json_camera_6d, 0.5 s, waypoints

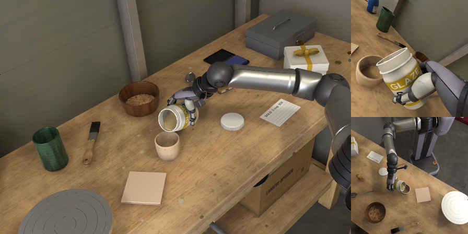R 16 0 1174, -10 83 56, -81 -39 44, 69, tips 13 -2 104, 17 80 106, 2 79 106, -11 79 102. Camera 1724, -9 -76 -64
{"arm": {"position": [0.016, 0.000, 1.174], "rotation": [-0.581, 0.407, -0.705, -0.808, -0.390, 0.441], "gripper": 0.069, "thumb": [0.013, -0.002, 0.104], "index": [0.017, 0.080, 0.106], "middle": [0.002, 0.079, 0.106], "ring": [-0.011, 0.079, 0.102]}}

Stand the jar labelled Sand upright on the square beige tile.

{"arm": {"position": [0.016, -0.003, 1.171], "rotation": [-0.581, 0.469, -0.665, -0.812, -0.387, 0.437], "gripper": 0.054, "thumb": [0.016, 0.047, 0.096], "index": [0.017, 0.053, 0.106], "middle": [0.003, 0.058, 0.103], "ring": [-0.011, 0.073, 0.103]}}
